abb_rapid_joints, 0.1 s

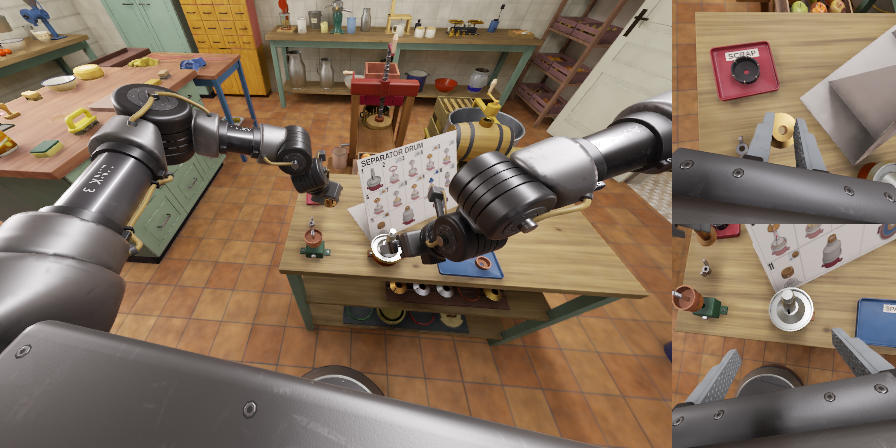R joints 110 16 -113 138 -67 -29 4, 453 -98 203, 46 20 -87, 41 -91 0, 110. L joints 95 22 -114 94 -49 -27 -34, 658 135 128, 56 -12 -82, -21 -98 0, 24. Torso joints 757. Base. Camera 126 14 647, 62 12 -77, 18 -98 0
T_ROB_R: MoveAbsJ [110.2,16.5,-112.7,137.8,-66.8,-28.8,4.1], vmax, fine, tool0;
T_ROB_R: g_MoveTo 110.0;
T_ROB_L: MoveAbsJ [94.7,22.0,-113.6,94.5,-49.4,-27.1,-34.0], vmax, fine, tool0;
T_ROB_L: g_MoveTo 24.1;
Set_torso [756.9];
Set_base [0.0,0.0,0.0];

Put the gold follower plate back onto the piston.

T_ROB_R: MoveAbsJ [110.3,16.3,-112.7,137.8,-66.9,-28.8,4.3], vmax, fine, tool0;
T_ROB_L: MoveAbsJ [99.5,24.8,-111.6,104.9,-56.1,-27.8,-26.5], vmax, fine, tool0;
T_ROB_L: g_MoveTo 1.2;
